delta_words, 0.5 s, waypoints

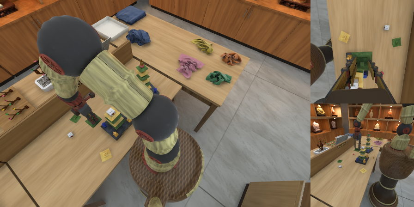R -382 795 350, -1 100 0, -81 0 59, 37. Base. Camera 1832, 0 87 50, 100 0 0

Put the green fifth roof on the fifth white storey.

R right 80 up 48 away 52 cw 1 tipright 1 close 9 B500500500
